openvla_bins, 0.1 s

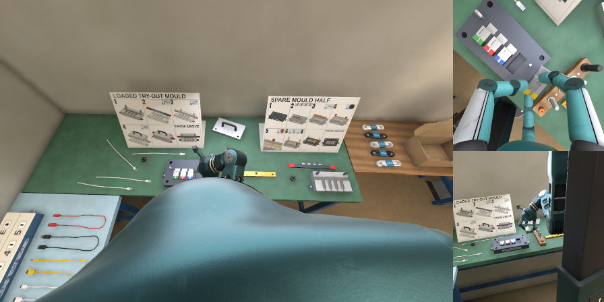R -90 85 795, -22 20 96, 96 -15 25, 28, tips 0 -9 143, 25 14 151, -25 15 152. Base. Camera 860, 0 -46 -89

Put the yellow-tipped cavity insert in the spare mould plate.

119 129 129 115 129 135 23 128 128 128 128 128 128 128 128 128 128 128 128
